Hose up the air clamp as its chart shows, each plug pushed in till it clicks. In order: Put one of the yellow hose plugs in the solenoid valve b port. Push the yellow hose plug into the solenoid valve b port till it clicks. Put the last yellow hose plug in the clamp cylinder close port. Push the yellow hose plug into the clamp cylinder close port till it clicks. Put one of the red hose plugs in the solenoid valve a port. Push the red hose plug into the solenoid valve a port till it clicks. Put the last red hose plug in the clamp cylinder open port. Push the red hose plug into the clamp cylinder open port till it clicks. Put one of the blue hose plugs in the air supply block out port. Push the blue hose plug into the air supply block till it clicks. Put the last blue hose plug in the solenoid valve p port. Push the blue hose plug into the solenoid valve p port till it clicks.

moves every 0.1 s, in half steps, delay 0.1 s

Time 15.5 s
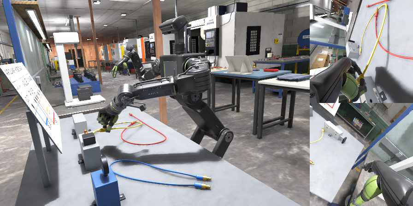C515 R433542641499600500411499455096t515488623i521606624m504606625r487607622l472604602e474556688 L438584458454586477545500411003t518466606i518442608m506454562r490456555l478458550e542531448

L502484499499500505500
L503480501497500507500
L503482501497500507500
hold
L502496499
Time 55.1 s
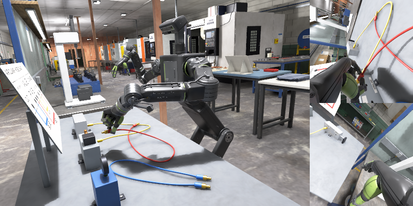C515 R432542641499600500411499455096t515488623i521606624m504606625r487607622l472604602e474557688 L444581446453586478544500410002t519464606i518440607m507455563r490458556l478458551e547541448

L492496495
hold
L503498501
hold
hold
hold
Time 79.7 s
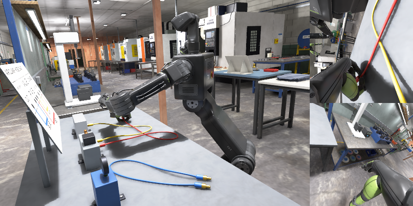C515 R542542669500600500410499544096t515488623i521606624m504606625r487607622l472604602e604557664 L442605552480585548407499463000t517463606i520447607m507455562r489457555l478458550e462553458

Lt501494497i500503498m500501504r500502502l501501502
Lt500502499i497497500m500502508r500501505l501502505
L499502498t499508499i494486501m500502511r501502507l501503509
Lt499510500i496485501m500500509
Lt499510501i496487500
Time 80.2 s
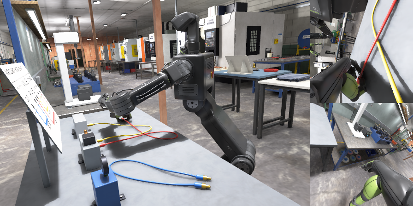C515 R542542669500600500410499544096t515488623i521606624m504606625r487607622l472604602e604557664 L442605552480585548407499463008t518470606i518436608m507457573r490459562l479461558e462553459

Lt500504501i499495500r500500502
Lt500501500i499500500
Li500502500r500500502
L501494497r500500502
L500488500500502500500
L499478505500504500500r500501501
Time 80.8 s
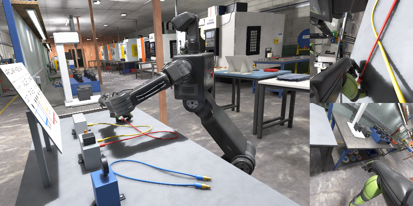C515 R542542669500600500410499544096t515488623i521606624m504606625r487607622l472604602e604557664 L442605552480585548407499464015t517474606i517432608m507456575r490459565l479461560e462553459

L497472514500506500500
L495472519497510499500
L494478517497510499500
L496488509
hold
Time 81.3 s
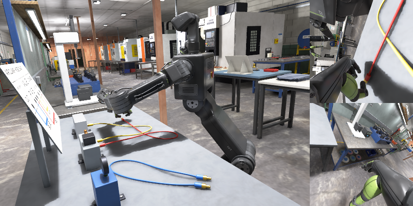C515 R542542669500600500410499544096t515488623i521606624m504606625r487607622l472604602e604557664 L441599557484586549405499470014t517474606i517433608m507456575r490460566l479461560e458552464

L502498499
hold
L501500497500498500500
L501504495500490500500
L500510493503482501500
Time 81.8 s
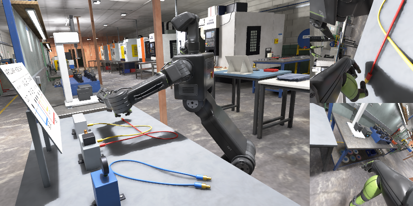C515 R542542669500600500410499544096t515488623i521606624m504606625r487607622l472604602e604557664 L441599557483586548405499469014t517474606i517433608m507456575r490460566l479461560e459552463

L501512490503480501500
L502514492500482500500
L501518495500490500500
L501520497t500499500i500501500
L499518498t500493498i501506498m500500498r500500499l500499499
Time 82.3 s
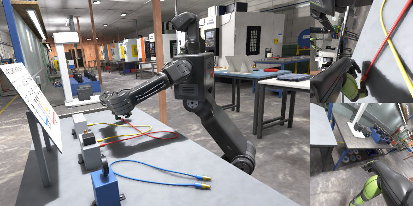C515 R542542669499600500410499544096t515488623i521606624m504606625r487607622l472604602e604557664 L440603555477586546410500456014t517474606i517433608m507456575r490460566l479461560e462553459

L502512499t500498500i500501500m499500500r499500500l500499500
L502504499t500492497i501508497m500500498r500499499l500500499
L502500499t500502501i500500501m500500501r500500501l500500501
Lt501496499i501505499m500500499r500500499l500500499
Lt501490497i502510496m500500497r500500497l500500497
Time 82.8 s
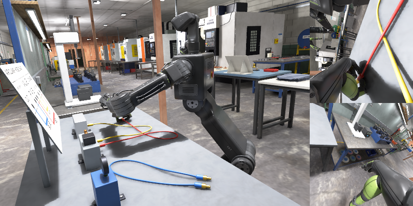C515 R542542669499600500410499544096t515488623i521606624m504606625r487607622l472604602e604557664 L440606555477586546410500456006t517468605i518438606m506456573r490460565l479461559e462554460

Lt502482491i503517491l501500497
Lt501488494i502512494m500500497r500500497l501499497
Lt501491496i501510496m500500497r500500497l501499498
Lt501490496i501511495m500500497l500499498
Lt501490495m500500497r500500497l500500498
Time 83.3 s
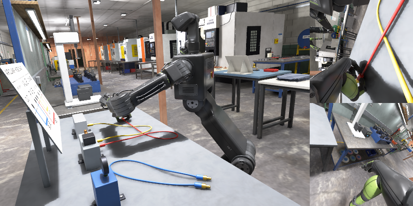C515 R542542669499600500410499544096t515488623i521606624m504606625r487607622l472604602e604557664 L441606555477586546410500456002t518465605i518441606m506456569r490460561l479460555e462554460

Lt501488494i502513494m500500497r500499497l500500498
Lt501486493i502515492m500500497l500499498
L501498497t502483491i503517490m500500497r500499498l500499498
L499492498500498500500t502481489i504519488m500499498
L498484497500496500500t503480488m500499498r499499499l500499498e497484495
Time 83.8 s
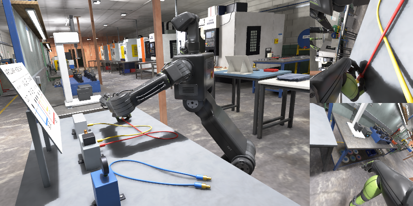C515 R542542669499600500410499544096t515488623i521606624m504606625r487607622l472604602e604557664 L441605555477586546410500456001t518465605i519441607m506456564r490459557l478459552e462554459

L493474497501490502500i504520487r499499499e500482488
L490466495500480500500
L483464491500468500500r500499499
L477462488501460502500
L474464488502456499500
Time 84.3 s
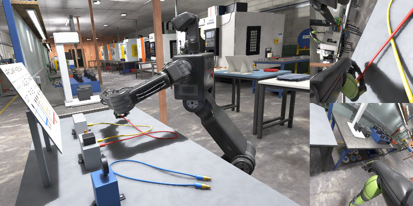C515 R542542669500600500410499544096t515488623i521606624m504606625r487607622l472604602e604557664 L437598554468586541420499439002t518465606i518441608m506455563r490458556l478458551e463549454

L474464488502454499500
L475464489500454500500
L475464489500456500500
L474466488500456500500
L471470487500454500500
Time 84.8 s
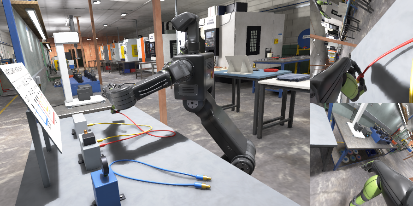C515 R542542669500600500410499544096t515488623i521606624m504606625r487607622l472604602e604557664 L429588550454585524453500412002t518465606i518441608m506455563r490457556l478458550e465543449

L468476486500454500500
L467482485500456500500
L464486482500456500500
L460490484500454500500
L460492484500454500500e489498513
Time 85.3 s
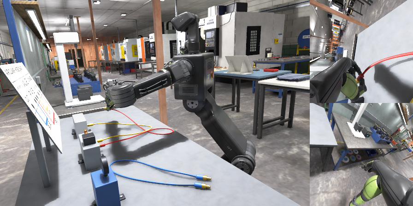C515 R542542669499600500410499544096t515488623i521606624m504606625r487607622l472604602e604557664 L419583545448585503493500400002t518465606i518442608m506455563r490457556l478458550e465542450

L462492483500456500500
L462490483500456500500
L462492483500456500500
L459490483500462500500
L458492481498470501500i505520486
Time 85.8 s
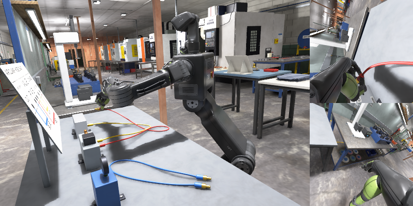C515 R542542669499600500410499544096t515488623i521606624m504606625r487607622l472604602e604557664 L408582541452586483534500406002t518465606i518442608m506455563r490457556l478458550e461543455

L459496478499482503500
L462496479501492502500
L471498483
L481496488
hold
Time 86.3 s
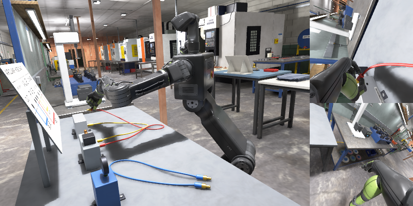C515 R542542669500600500410499544096t515488623i521606624m504606625r487607622l472604602e604557664 L398581536454585477545500411002t518465606i518442608m506455563r490457556l478458550e461543456

hold
hold
L501510497501500497500
L501524497501502495500
L499538498505504492500
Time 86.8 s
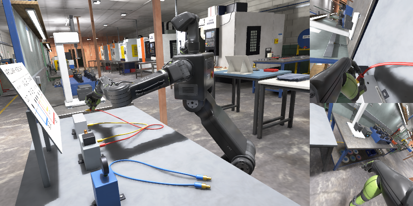C515 R542542669499600500410499544096t515488623i521606624m504606625r487607622l472604602e604557664 L398583535455586477545500411002t518465606i518442608m506455563r490457556l478458550e461544456

L498544497507504491500
L497546495504504491500
L497540495504504491500
L498528497
L498516497
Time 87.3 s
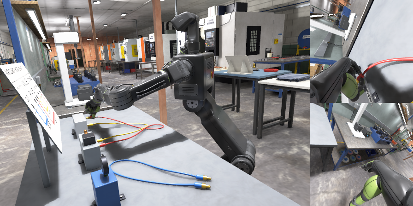C515 R542542669500600500410499544096t515488623i521606624m504606625r487607622l472604602e604557664 L397594535461590482542500409001t518465606i518442608m506455563r490457556l478458550e462547456

L499506498
hold
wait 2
Lt502480489i505520485
hold
L499496498
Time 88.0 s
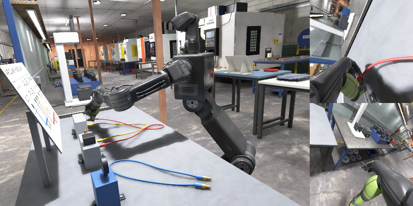C515 R542542669500600500410499544096t515488623i521606624m504606625r487607622l472604602e604557664 L396596535461590482541500409001t518465606i518442608m506455563r490457556l478458550e462547456

L496496498
L496498498
L495498496
L495498496
L495498496
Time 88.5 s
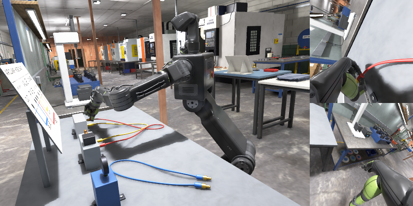C515 R542542669500600500410499544096t515488623i521606624m504606625r487607622l472604602e604557664 L395596534461590482541500409001t518465606i518441608m506455563r490457556l478458550e461547456

L495498496
L495496496499500503500
L496496498496500509500
L495496496494500513500
L495494496492500514500
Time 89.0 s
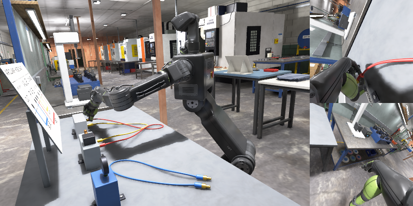C515 R542542669499600500410499544096t515488623i521606624m504606625r487607622l472604602e604557664 L394596534457588481541500409001t518465606i518442608m506455563r490457556l478458550e462548456

L494492494496500512500
L491492493
L490492492
hold
hold
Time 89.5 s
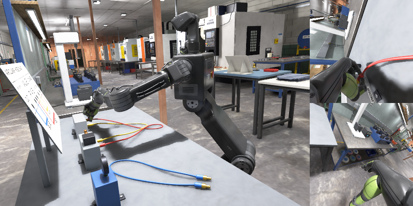C515 R542542669499600500410499544096t515488623i521606624m504606625r487607622l472604602e604557664 L393595533452585479541500409002t519465606i518442608m506455563r490457556l478458550e462548456

L497496495t500490495i502512493
L501496497t500500499i500501500
L507496500502500499500t500502500i500498500
L516496504502500496500t500504501i499496500
L524496509503500493500t500504500i499496500
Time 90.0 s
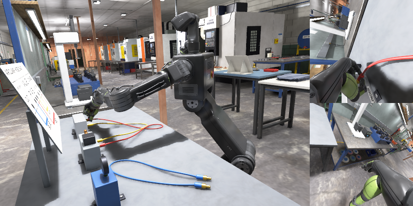C515 R541542669500600500410499544096t515488623i521606624m504606625r487607622l472604602e604557664 L394595534453586479541501409005t518467606i518439608m506455563r490457556l478458550e462548455

L524494509502500492500i500497500
L515494505m500501503r500501502l500502502
Lm500501506r500501504l500501503
Lm500500507r500503505l501502506
Lt499495501i500505500m500500509r500501509l501502508
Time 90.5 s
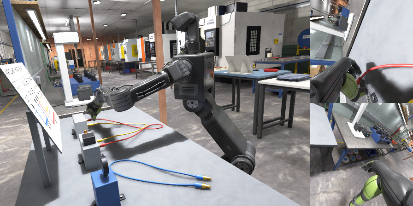C515 R542542669500600500410499544096t515488623i521606624m504606625r487607622l472604602e604557664 L397594535456588480541500409009t518470606i518436608m506456568r490459559l478459554e462548455

Lr500501507
Lt499496500i500505500
Lt500498500i501505500
Li501505500
Lt500498500i501505500
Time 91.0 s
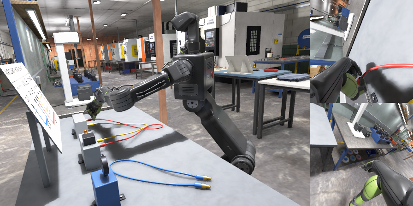C515 R542542669500600500410499544096t515488623i521606624m504606625r487607622l472604602e604557664 L397594535456588480541500409000t518465607i519444608m506456574r490460566l479461560e462548455

Lt500497500i500505500
Lt500497500i500505499
Lt500497500i501505499
Lt500495499i501506498
L501500497i500502499
L498500497t501495497i501506496r500500499l500500499
L494500494t502486491i503514490m500500497r500500497l500500498
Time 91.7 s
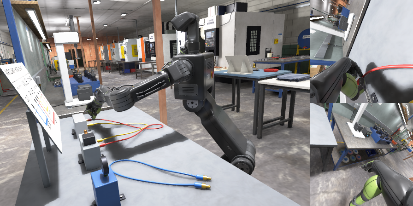C515 R542542669499600500410499544096t515488623i521606624m504606625r487607622l472604602e604557664 L397594535456588480541500409000t517463608i519447610m506456574r490460566l479461560e462548455

L491498493t503479485i505520484l501500497
L490498492t503477483i505522482m500500497r500500497
L488498491t503477484m500500497r500500497l501499497e497490499
L487498489m500500497r500500497
L484498489m500500497r500500497l501500498
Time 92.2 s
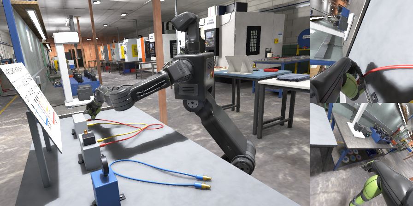C515 R542542669499600500410499544096t515488623i521606624m504606625r487607622l472604602e604557664 L397594535456588480541500409000t518463607i519448609m507456570r490460562l479461556e462547456

L483500487m500500497r500500497l500500498
L480498486m500500497l500500498
L479498485m500500497r500499497l500500498
L479500485i505521483m500500497l500499498
Lm500500497
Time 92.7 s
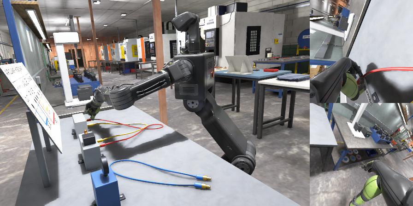C515 R542542669499600500410499544096t515488623i521606624m504606625r487607622l472604602e604556664 L396594535456588481540500409000t518463607i519448609m507456565r490460558l479461553e462546456

Lm500499498r499499499
Ll500499499
L487500489r500499499
L492500491r500498499l500499499
L499500494r500499500
L500500496t502482488i503515488m500500502r500500502l500500501
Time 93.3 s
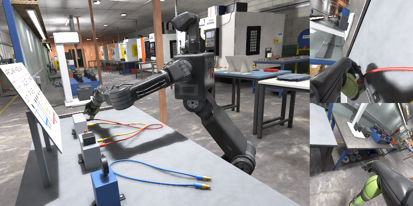C515 R542542669499600500410499544096t515488623i521606624m504606625r487607622l472604602e604556664 L396594535456588480541500409000t518463607i519448609m507455563r490457556l478458551e462546455

L500500496t501493495i501503495m500502504r500502506l501501503
L502494496t500508499i499488499m500501507l501502507
L506488499t500503499i499493499l500501504
L512472504t500514501i498485500m500500503r500500502l500501502
L520458507t500507501i499493501m499500505r500500502l500500502
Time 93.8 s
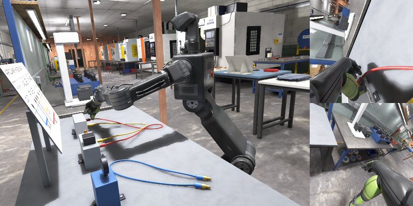C515 R541542669500600500410499544096t515488623i521606624m504606625r487607622l472604602e604557664 L397592535456588480541500409005t518468606i518438607m507456570r490459562l478460556e462546455

L527448498500496500500t499513500i498488500
L532446483500490500500t499505500i499495500r500500502
L540450457500484500500t498513505i498485507m500500501r500500502l500500501
L548460432500478500500t499506504i499494504r500500502l500500501
L552474420500474500500t498510508i499488511
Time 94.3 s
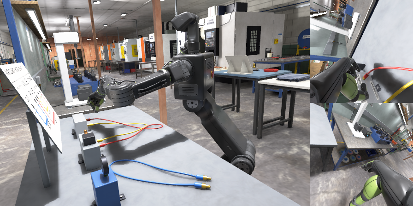C515 R542542669500600500410499544096t515488623i521606624m504606625r487607622l472604602e604557664 L406579527458587476551500414030t516484610i515421613m506456574r490460565l478460559e466540447

L551488418500474500500t499510512i500492511
L540494434500480500500t499511512l501501501
L526498458499488498500i500496504
L512500481499494498500
hold
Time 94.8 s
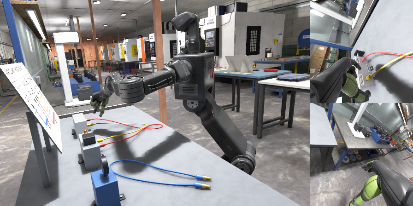C515 R542542668499600500410499544096t515488623i521606624m504606625r487607622l472604602e604557664 L416577512462587470564501423047t515496623i515411624m506456574r490460566l479461560e476535437

hold
hold
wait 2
B499500503
B498500512
B496500525
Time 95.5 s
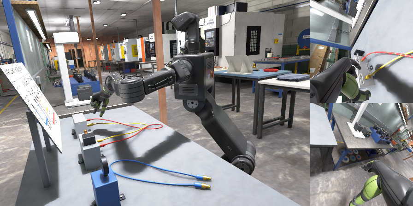C515 R541542668500600500410499543096t515488623i521606624m504606625r487607622l472604602e603557664 L416577511463588469564500424047t515496623i515411624m506456574r490460566l479461560e477535435

B493500539
L502498496 B491500550
B490500559
B489499566
B487499571
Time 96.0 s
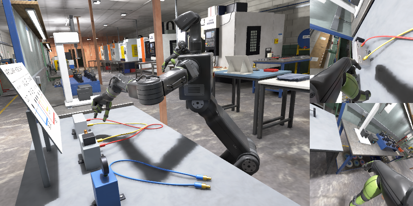C515 R523542661499600500404499527096t515488623i521606624m504606625r487607622l472604602e582557669 L428577484469588463577500436047t515496623i515411624m506456574r490460566l479461560e505535419

B487499574
B487499575
B488499572
B488500566
B490500559
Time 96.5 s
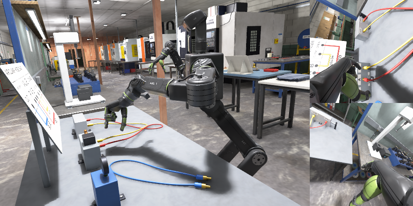C515 R498542645499600500400499499096t515488623i521606624m504606625r487607622l472604602e554556668 L455577448480588456591501460047t515496623i515411624m506456574r490460566l479461560e547535407

B491500550
B493500538
B496500525
B498500513
hold
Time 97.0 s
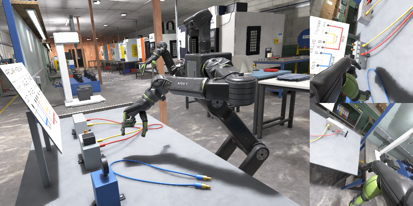C515 R488542633499600500401499484096t515488623i521606624m504606625r487607622l472604602e541556665 L474577432487588454596501474047t515496623i515411624m506456574r490460566l479461560e567535405

hold
hold
hold
L510498489500492500500
L523498477500482500500
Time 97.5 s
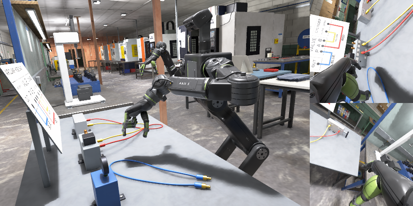C515 R487542633499600500401499484096t515488623i521606624m504606625r487607622l472604602e541557665 L474577431487588453597500475047t515496623i515411624m506456574r490460566l479461560e567535405

L539498460498468501500
L553498445498458501500
L560498436499450498500
L562498432499448498500
L562498432497448499500
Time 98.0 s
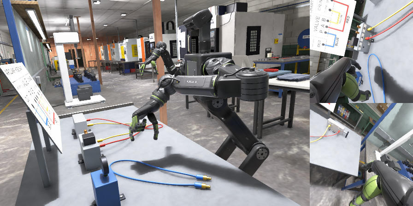C515 R487542633499600500401499484096t515488623i521606624m504606625r487607622l472604602e541557665 L488577418505587451599501511047t515496623i515411624m506456574r490460566l479461560e576531405

L562500432497446499500
L562500432499446498500
L561498431499448498500
L560502433499448498500
L560510436498446497500
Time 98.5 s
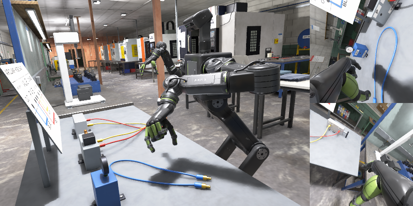C515 R487542633499600500401499484096t515488623i521606624m504606625r487607622l472604602e541557665 L505577399528587459582501557047t515496623i515411624m506456574r490460566l479461560e584526405

L558522437498448497500
L555530439497448499500
L552538443497450499500
L548542448499454498500
L538544458499462498500
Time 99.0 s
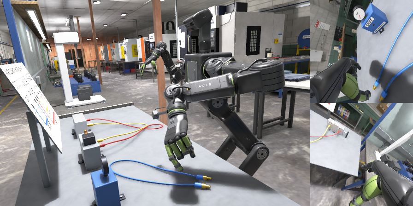C515 R487542632499600500401499484096t515488623i521606624m504606625r487607622l472604602e541557665 L521585383545586476545501589047t515496623i515411624m506456574r490460566l479461560e585526405

L526544473499474498500
L512536488
L503524498500498500500
L501512502500500500500
hold
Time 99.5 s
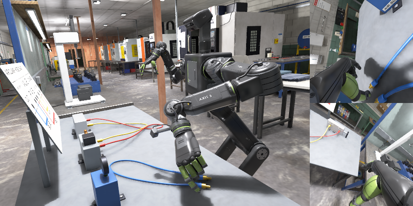C515 R487542632499600500401499484096t515488623i521606624m504606625r487607622l472604602e541557665 L526595378549586484530501595047t515496623i515411624m506456574r490460566l479461560e583528405

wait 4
L498498501
hold
L498498501
hold
hold
L496504500
L492510502
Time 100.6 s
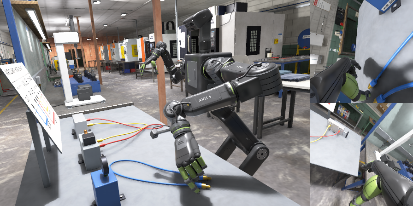C515 R487542632499600500401499484096t515488623i521606624m504606625r487607622l472604602e541557665 L525595378549586484530501595047t515496623i515411624m506456574r490460566l479461560e582528405

L492514502500502500500
L495514503
L497518502
L498520501
L500516500
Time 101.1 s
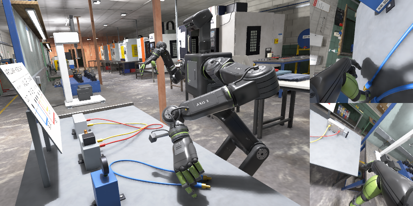C515 R487542632499600500401499484096t515488623i521606624m504606625r487607622l472604602e541557665 L524600379548586483531501595047t515496623i515411624m506456574r490460566l479461560e580531405

L500510500t501498498i500503496
L503508498t500495493i500505493
L507508496t500493489i500505492
L508508493t500495491i500504492
L505508492t500495491i500504492
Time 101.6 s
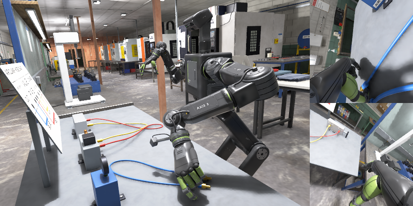C515 R487542632499600500401499484096t515488623i521606624m504606625r487607622l472604602e541557665 L525603378548586483531501595037t515489614i515417615m506456574r490460566l479461560e580531405

L505508492t501494493i501504493
L504506495i501504495
L503504498t501496497i501505498
L503502501t501491499i501510500
L502500503t500494499i500505499m500500499r500500499l500500499
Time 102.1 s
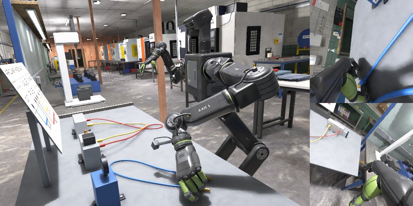C515 R487542632499600500401499484096t515488623i521606624m504606625r487607622l472604602e541557665 L526605377548586483531501595025t516482607i516426608m506456574r490460566l479461560e580531405

L501500506t500496500i500504500m500500501r500501500
L502502508t501493500i501505500r500500501
L502500508t501493500i501511500m500500501r500500501
L502500508t501493500i501510500
L504502507t501494500i501505500
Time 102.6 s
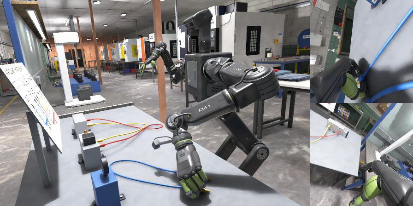C515 R487542633499600500401499484096t515488623i521606624m504606625r487607622l472604602e541557665 L526605378548586483531501595009t517471606i518437607m506457575r490460566l479461559e580531405

Lt500501499i500502499m500500499r500500499
Lt501495497i502508496m500500497r500500497l500499499
Lt501487493i503516492l501500497
Lt502481490i504519489m500500497r500500497
Lt502485493i503515492m500500497r500500497l501500497
